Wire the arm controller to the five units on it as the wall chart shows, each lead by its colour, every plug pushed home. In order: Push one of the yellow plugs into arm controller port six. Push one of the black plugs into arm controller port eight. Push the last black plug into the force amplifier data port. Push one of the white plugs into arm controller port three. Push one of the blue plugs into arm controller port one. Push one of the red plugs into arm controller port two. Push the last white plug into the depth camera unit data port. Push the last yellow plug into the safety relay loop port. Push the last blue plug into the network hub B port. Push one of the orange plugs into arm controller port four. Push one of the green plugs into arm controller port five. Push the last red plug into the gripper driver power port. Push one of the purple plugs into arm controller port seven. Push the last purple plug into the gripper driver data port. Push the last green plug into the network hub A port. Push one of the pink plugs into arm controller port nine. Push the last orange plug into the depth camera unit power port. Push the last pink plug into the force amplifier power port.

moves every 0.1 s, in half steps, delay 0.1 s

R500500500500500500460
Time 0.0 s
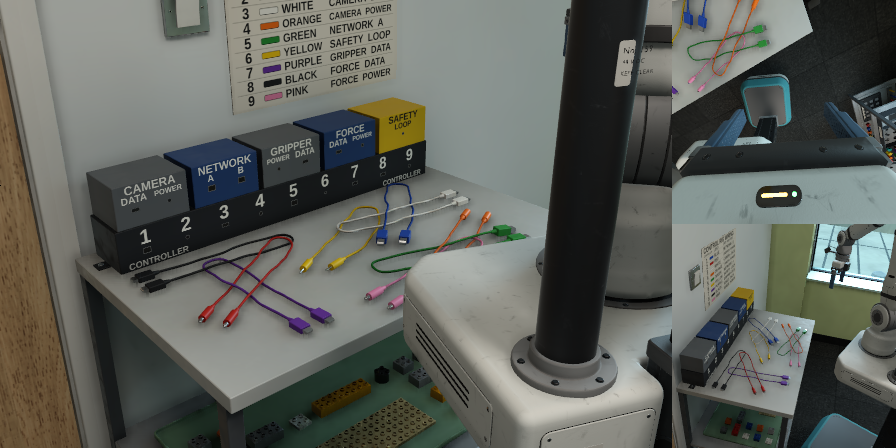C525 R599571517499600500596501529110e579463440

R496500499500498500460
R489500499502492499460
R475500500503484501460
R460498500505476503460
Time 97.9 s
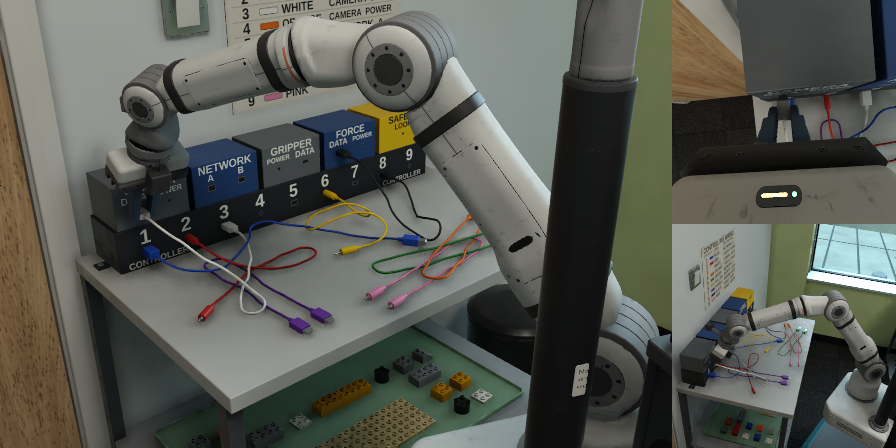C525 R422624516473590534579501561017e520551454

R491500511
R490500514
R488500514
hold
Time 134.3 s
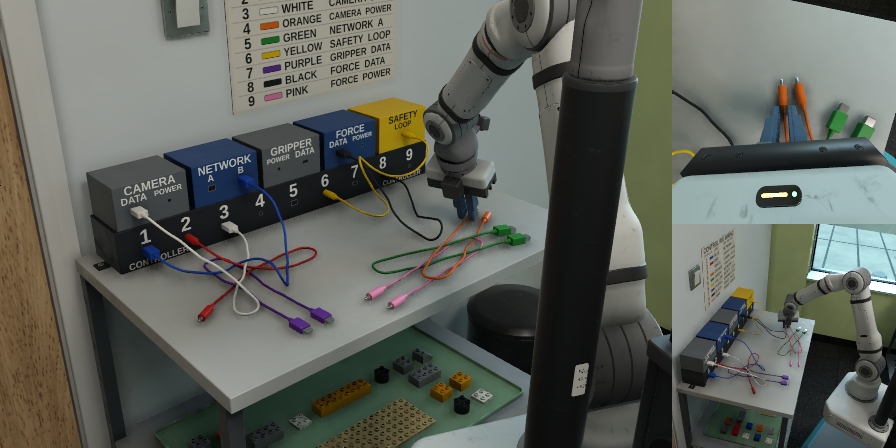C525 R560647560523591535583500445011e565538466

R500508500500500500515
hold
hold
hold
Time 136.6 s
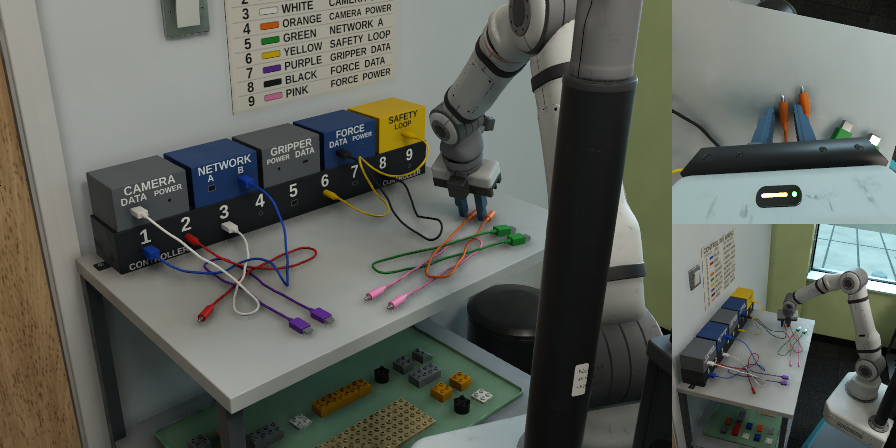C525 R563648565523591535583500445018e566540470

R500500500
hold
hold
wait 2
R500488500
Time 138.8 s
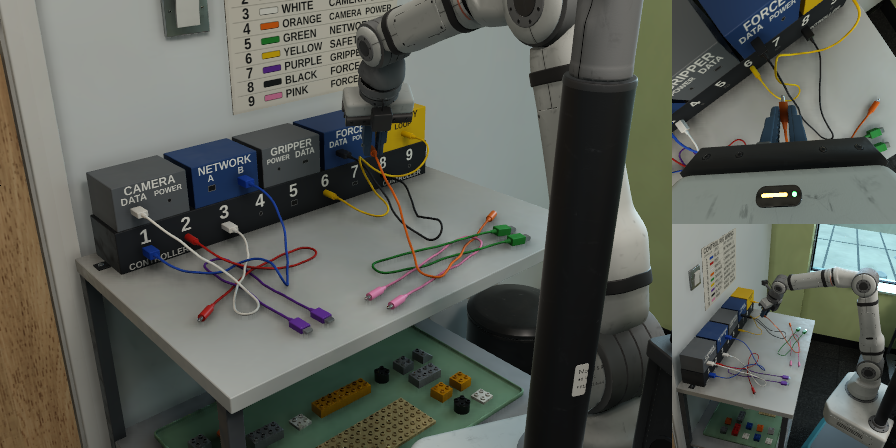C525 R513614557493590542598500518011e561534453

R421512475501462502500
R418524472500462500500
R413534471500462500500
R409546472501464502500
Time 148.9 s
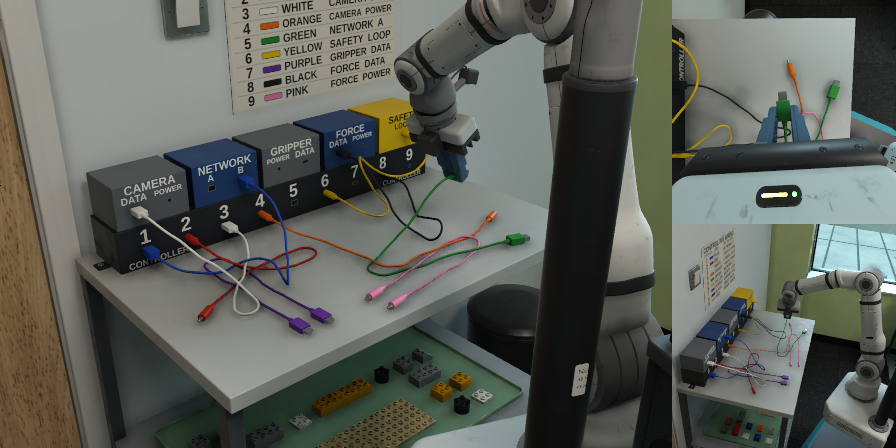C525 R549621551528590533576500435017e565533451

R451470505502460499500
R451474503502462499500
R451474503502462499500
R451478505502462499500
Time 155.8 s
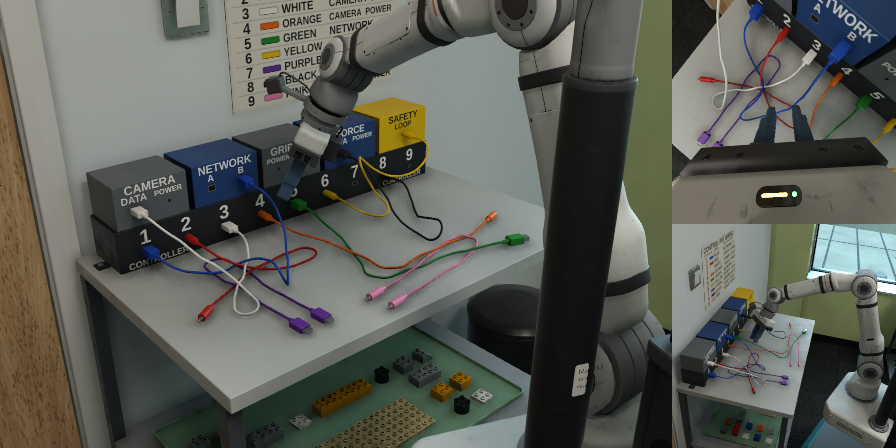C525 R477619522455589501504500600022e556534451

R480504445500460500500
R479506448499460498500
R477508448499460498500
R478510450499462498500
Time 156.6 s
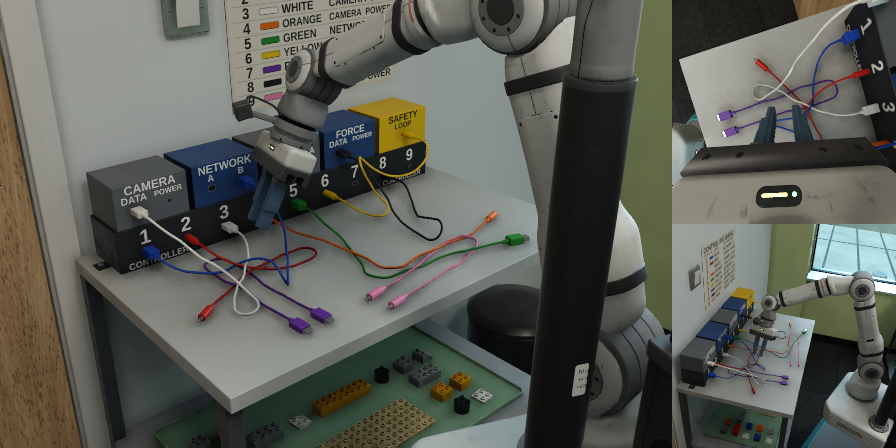C525 R468623502461590479452500588022e552535451

R471516457499460498500
R470516459499462498500
R470520459500462500500
R470522459500460500500
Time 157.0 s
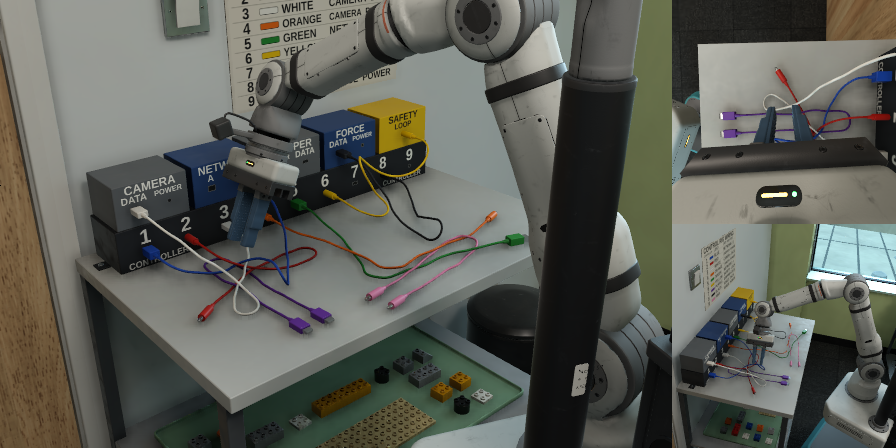C525 R462626493469590469429500570022e546537453

R469524462500460500500
R466526465500462500500
R468528466500462500500
R470532472502466499500
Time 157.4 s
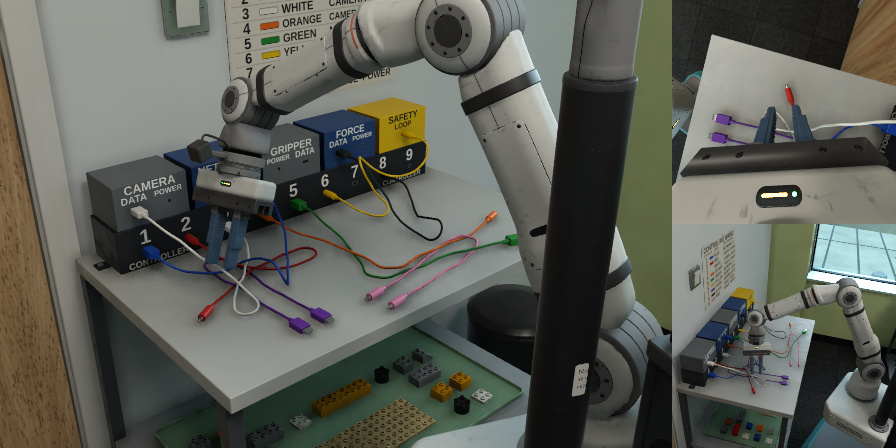C525 R455633484481590461410500544022e535542456

R474532477500472500500
R482528485500482500500
R489524493501490502500
hold
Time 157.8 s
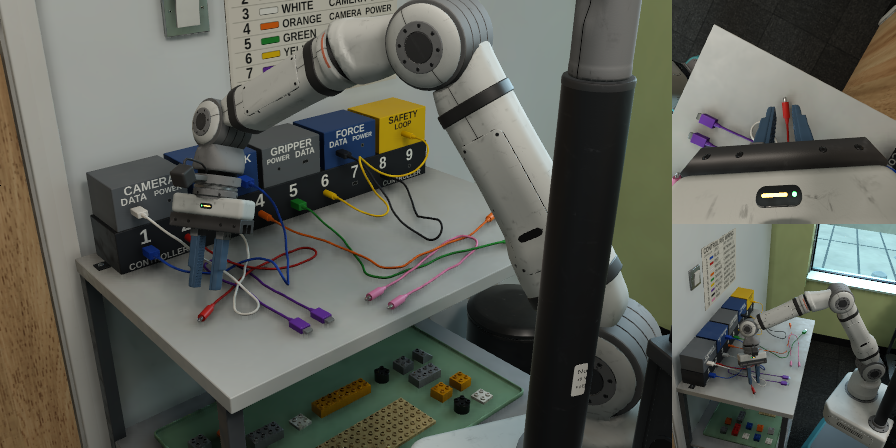C525 R451638481487590459405500531022e530546457

R499504498500500500500
hold
R500500500
hold
R501510502
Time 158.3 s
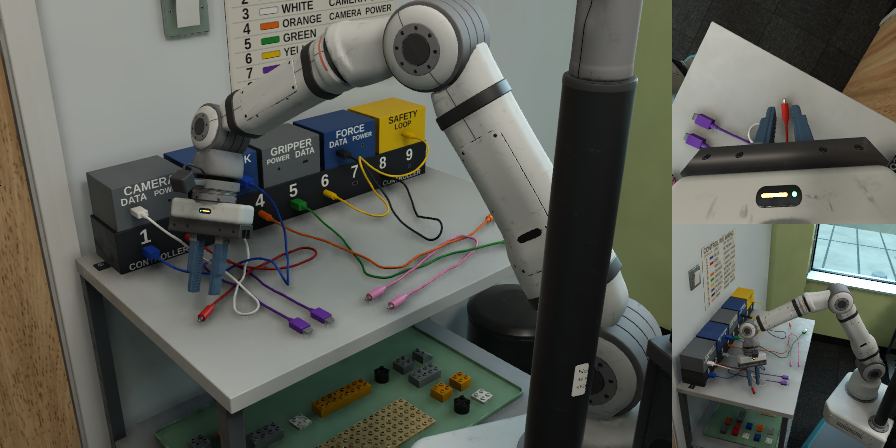C525 R451639481487590459405500530022e529546457

R501520504
R499528504
R499530504
R501528502
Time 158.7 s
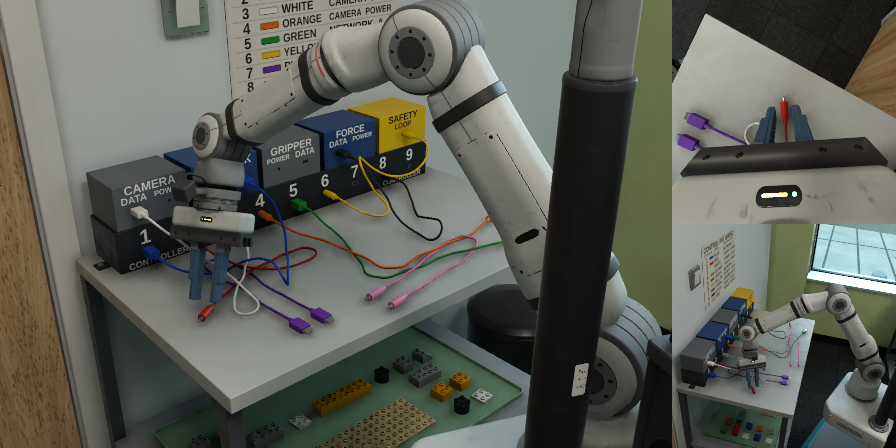C525 R451644481487590459405500530022e528547458

R500522500
R500514500
R500510500
hold
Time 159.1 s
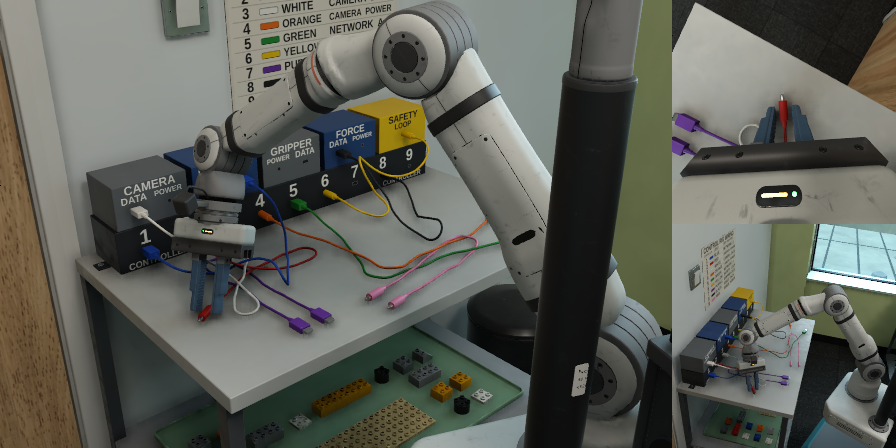C525 R451648482487590459405500530022e526549460

hold
R500500500500500500478
hold
hold
hold
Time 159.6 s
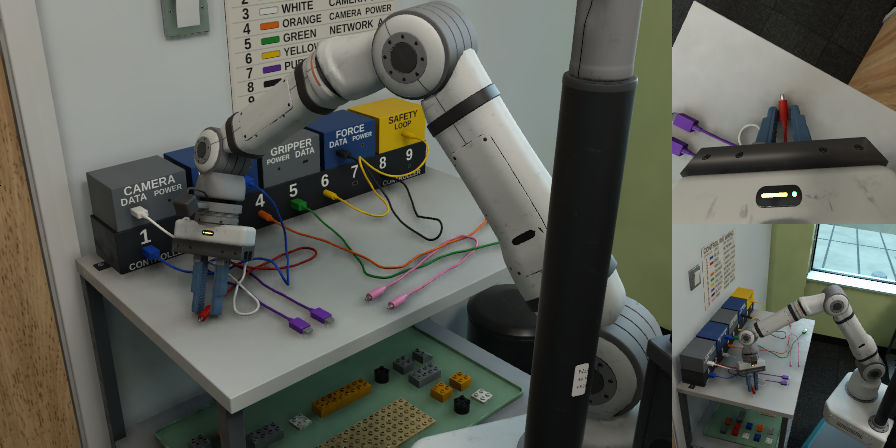C525 R451648482487590459405500530014e526549460

hold
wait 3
R501494497
R504490492
R515492474500502500500
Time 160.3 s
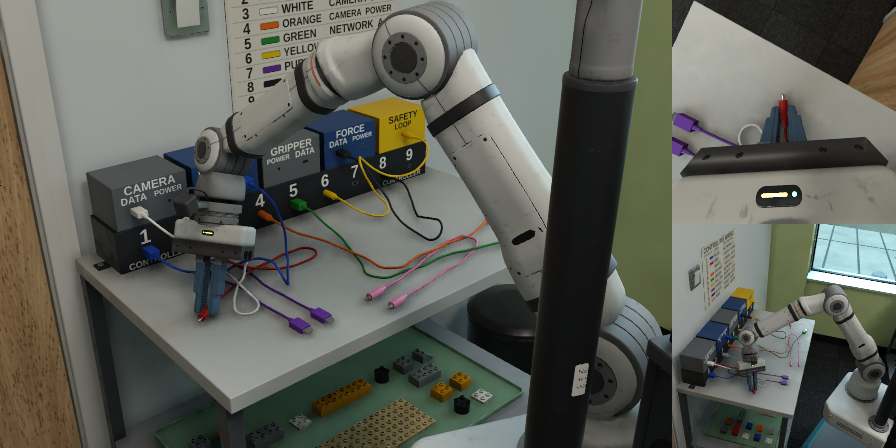C525 R451648482487590459405500530010e526549460

R530496455500504500500
R551498442500510500500
R568496445500518500500
R582494461500528500500
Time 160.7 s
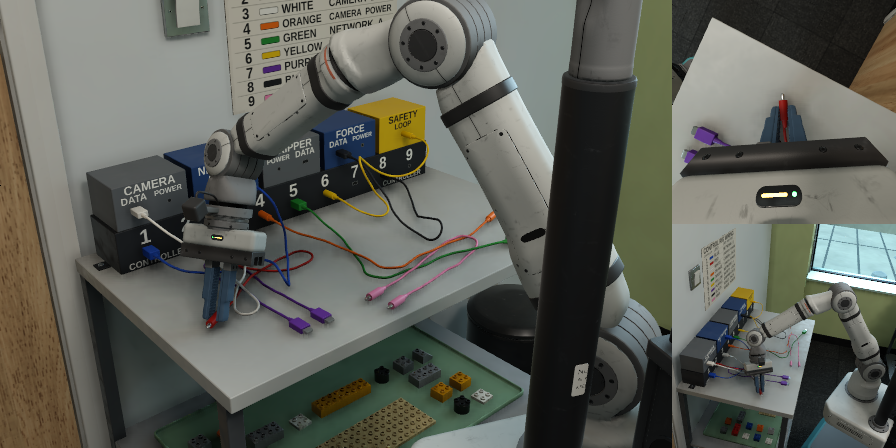C525 R457647474485590460406500534011e532543454

R589490482500536500500
R583480503497538499500
R568470516499538498500
R550462526500538500500
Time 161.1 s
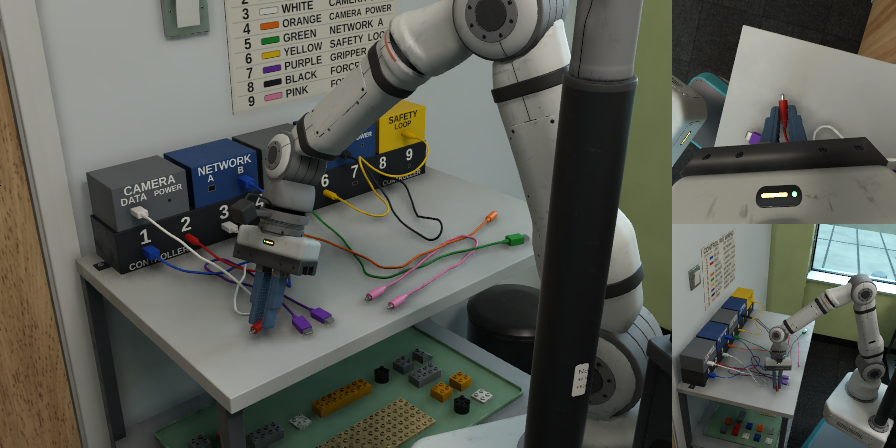C525 R476644469475590465418500558011e552534444

R541458529500540500500
R534456533500540500500
R528458535499540498500
R522458535499540498500
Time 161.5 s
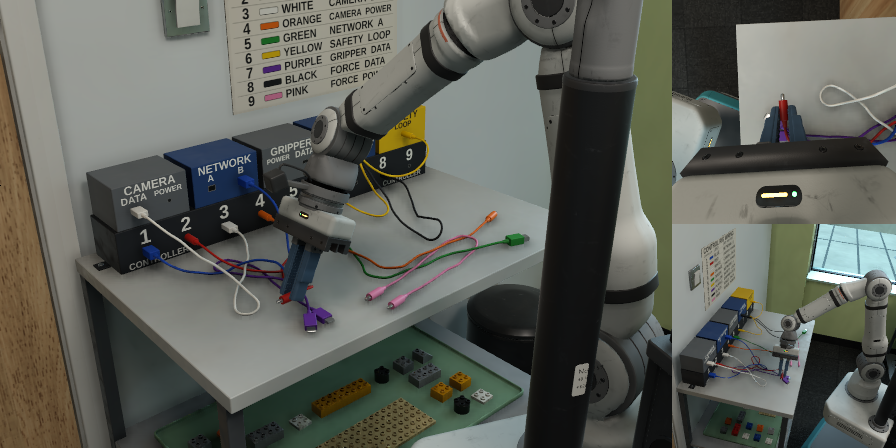C525 R483636475466590472436500577011e561531439

R517460534500538500500
R515460535500538500500
R514460538500540500500
R513462540500540500500
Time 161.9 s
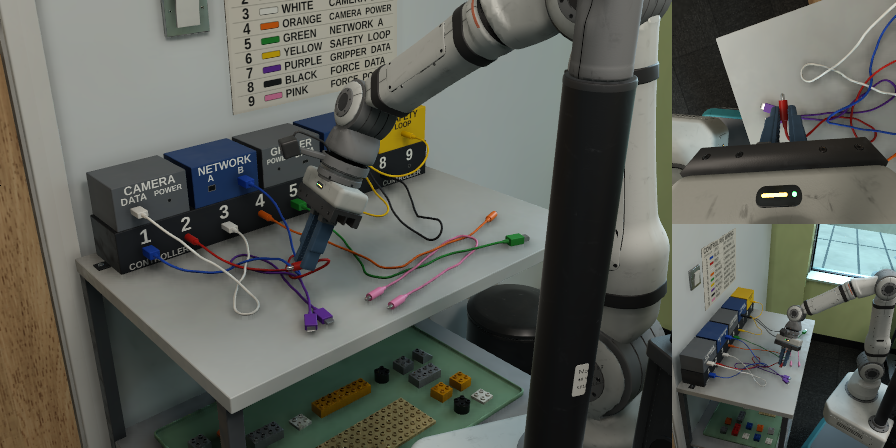C525 R487628482460590482460500592011e568530434

R511466541502540499500
R508472546500540500500
R505476549500540500500
R504478551500538500500
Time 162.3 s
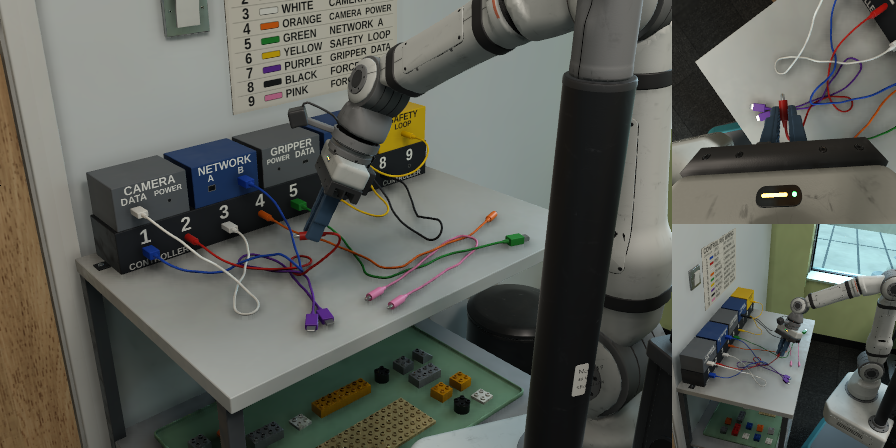C525 R490621491457590494488500599011e571529430

R502480552502538499500
R498482553502540499500
R496482554500540500500
R495484556501540502500
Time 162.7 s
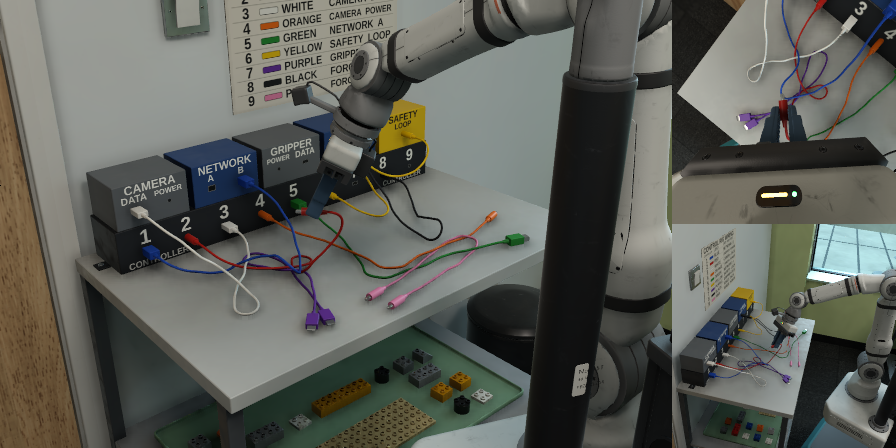C525 R490616503458590508520500598011e570529432

R496486560501540502500
R493486563502540499500
R492488568502540499500
R490490573500540500500
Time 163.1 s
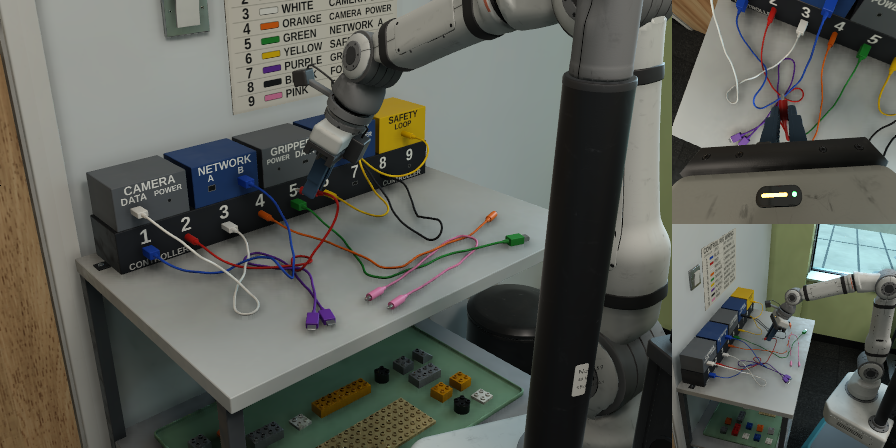C525 R489613516461590520547500588011e567530436

R489494579500540500500
R487504590500538500500
R484514602503536501500
R481526605503528501500
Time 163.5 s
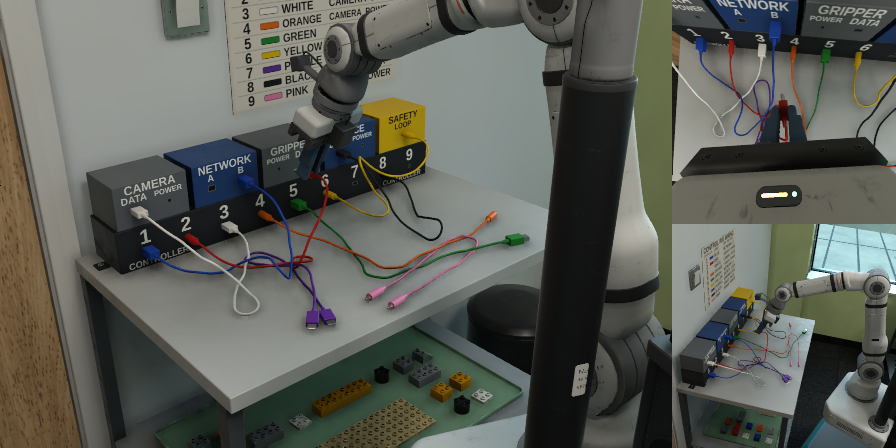C525 R486613534469590529570501572011e558533448

R477536600502518499500
R475540586
R473538567
R478526543
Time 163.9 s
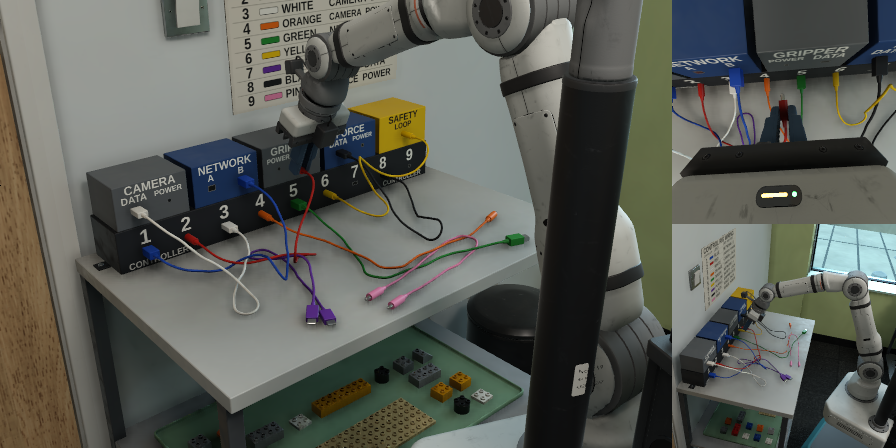C525 R482620551473590533577500563011e551538460

R485516526
R494506513
R499502503
hold
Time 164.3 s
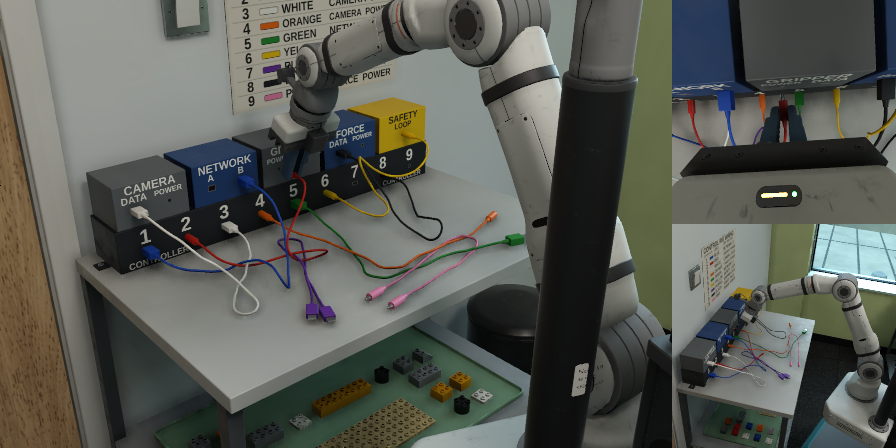C525 R479624558472590534577500564011e547542466

hold
R500500500
R497500503
R494500506
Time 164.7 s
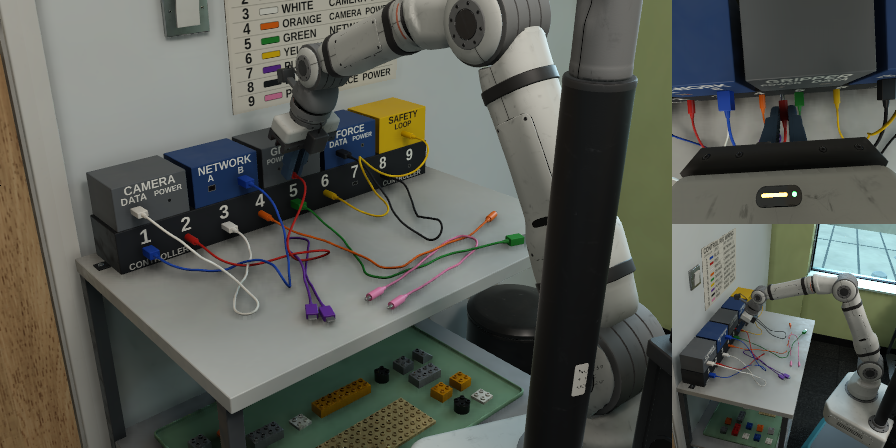C525 R479624558472590534577500564011e547542466

R494500508498502501500
R494498508
R494500508500500500500
R494500506
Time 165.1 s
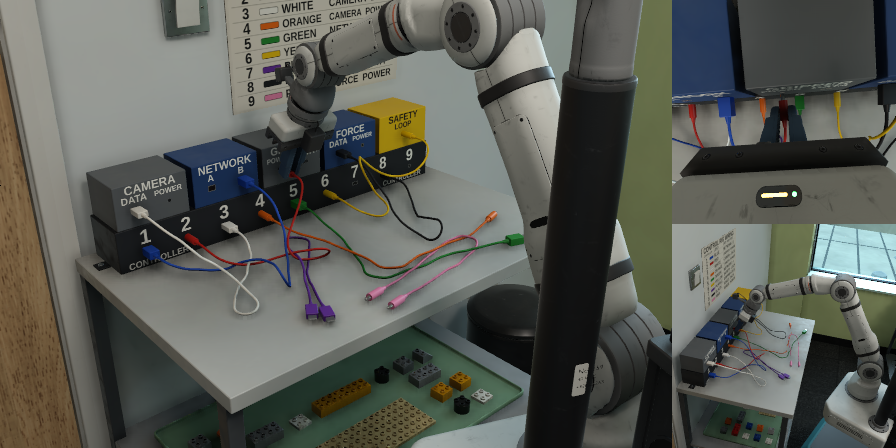C525 R477624560472590533578501563011e546543467

R494500508
R492500509
R491500511
R489500512
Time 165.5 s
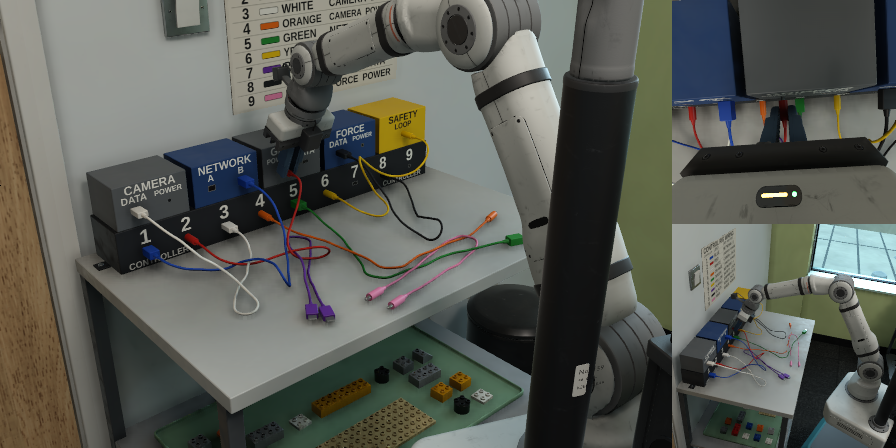C525 R477624561473591533577500563011e545544469

R488500514
R490500514
hold
R491500511
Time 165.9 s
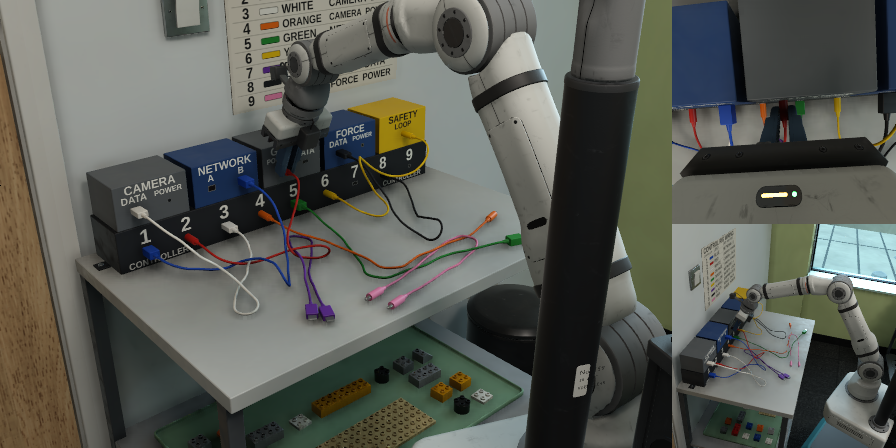C525 R476624562473591532577501563011e544545470

R491500511503500503500
hold
R492500509
R495500506503500501500
R498500501500500500514
R500500500500500500511
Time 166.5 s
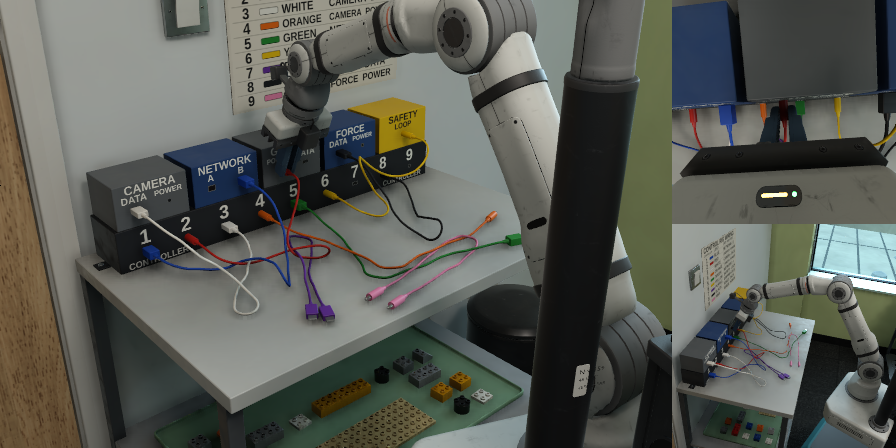C525 R476624562473591532578501563011e544545470

R500500500500500500500
hold
R500496500
R500486500
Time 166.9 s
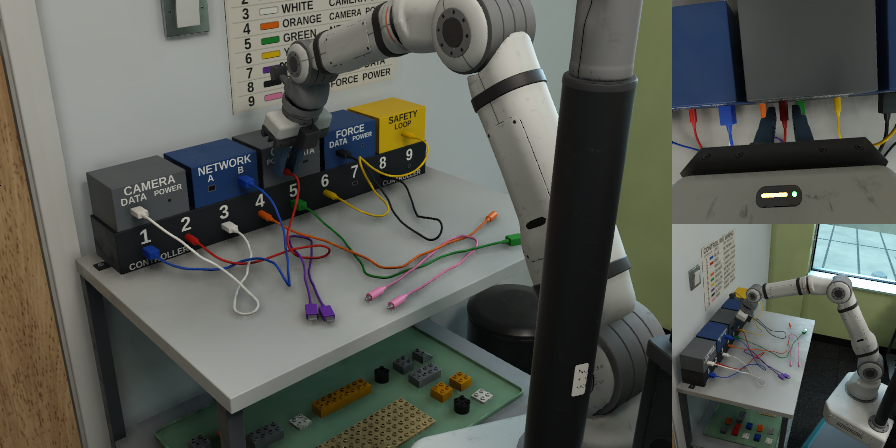C525 R476624562473591532578501563022e544545470

R500470500500500500506
R501444496500496500500
R503422491500492500500
R507416481500482500500
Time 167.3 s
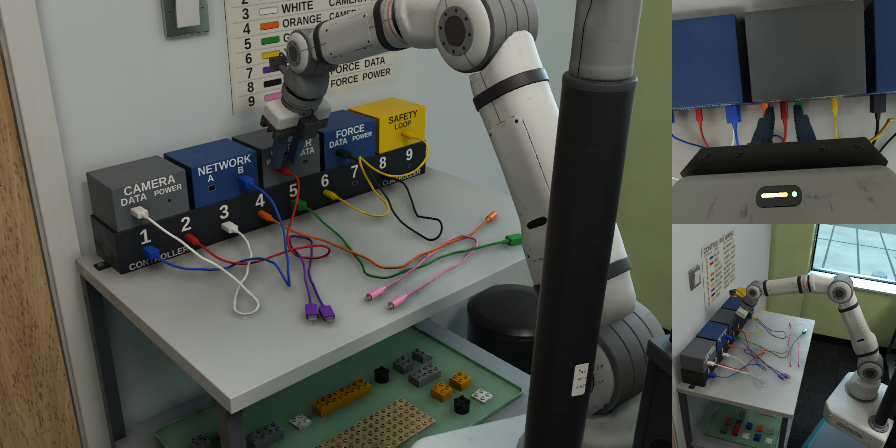C525 R476618561473591531577501564028e545544469

R508424472500474500500
R507442464500466500500
R508456460500464500500
R508472460500462500500
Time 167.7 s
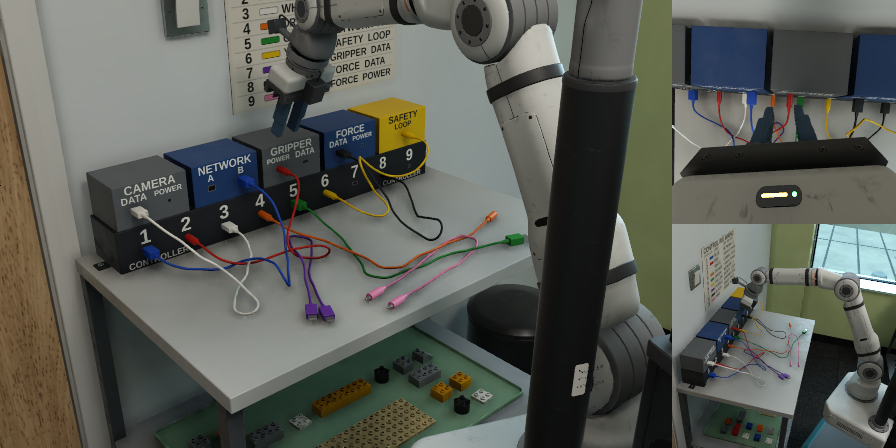C525 R477602556468591527565500576028e549540464

R510482459500462500500
R510492459498460501500
R510494459498462501500
R511500461500462500500
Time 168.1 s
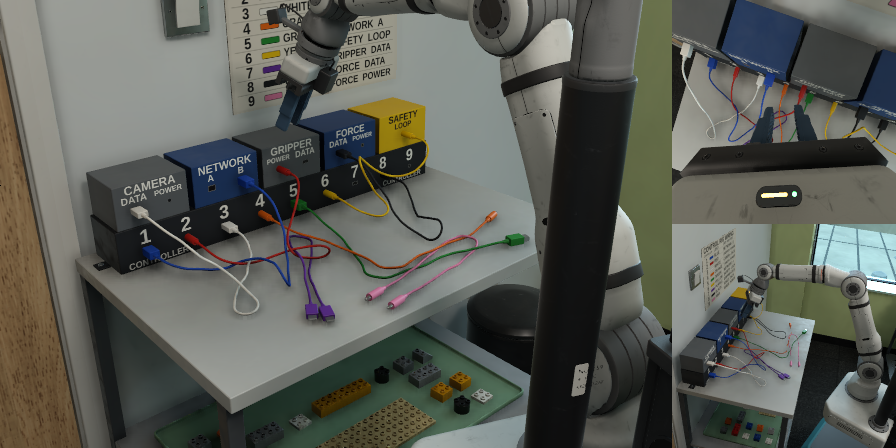C525 R479598548461591517541500591028e553537460

R510502459500462500500
R510506459500462500500
R508508460500462500500
R510510459500460500500
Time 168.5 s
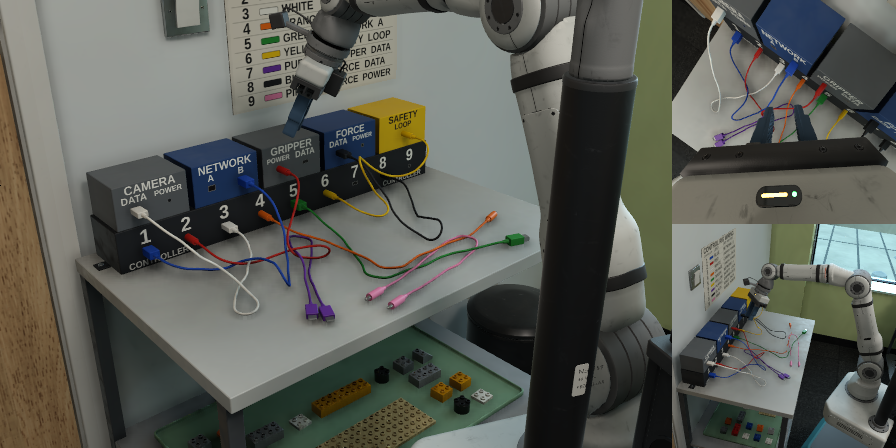C525 R481598539458591506515500599028e556536457

R510512459500460500500
R511516461500462500500
R510516459498462501500
R510518459497462499500
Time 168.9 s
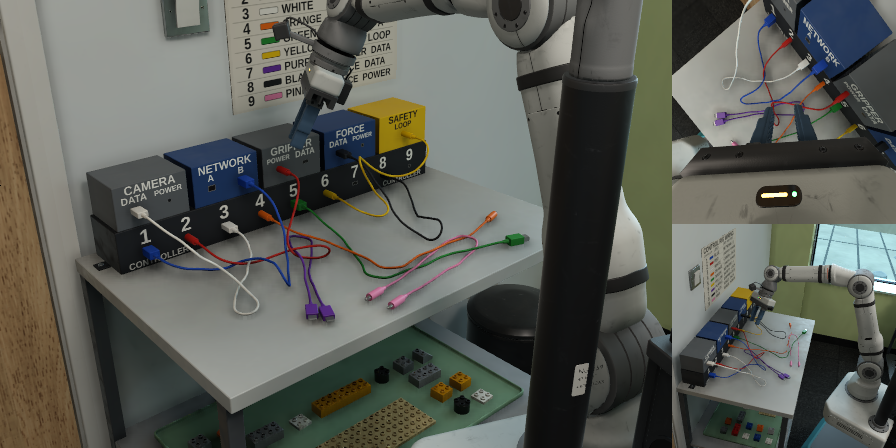C525 R483601531458590495486500599028e557535455

R510518459499462498500
R510520459500462500500
R510520459500462500500
R510522459500462500500
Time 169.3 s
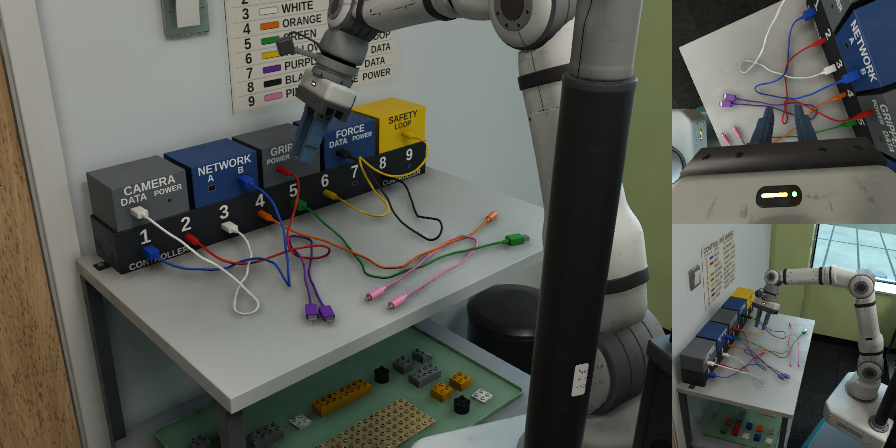C525 R485605521461590482457500590028e557535454

R510524459500460500500
R510524459500460500500
R508526460500462500500
R510524459500462500500
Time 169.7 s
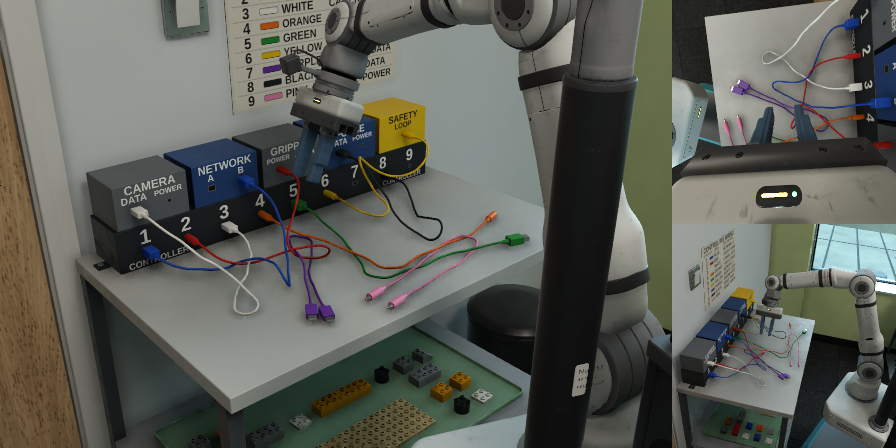C525 R487610513468591472433499574028e557535453

R511526461499462498500
R511526461499462498500
R510530459500462500500
R510528459500462500500
